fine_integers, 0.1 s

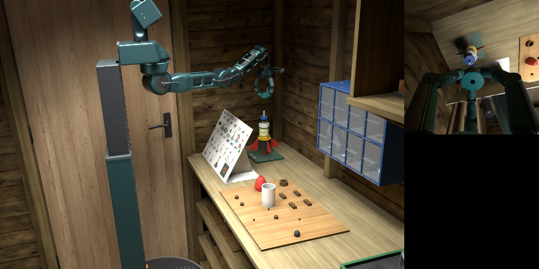R 673 259 1170, -1 0 -100, -66 -75 1, 37, tips 0 -25 152, 24 14 152, -24 14 152. Base. Camera -28 -1613 1627, 17 93 -32, 98 -20 -5
67340,25949,117007,29340,-11063,-89,3736,0,-2507,15213,2437,1407,15208,-2402,1387,15209,0,0,0

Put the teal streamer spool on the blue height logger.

67045,26807,112594,29390,-11031,-99,2246,0,-1428,14833,1148,613,14707,-1112,693,14712,5,0,4
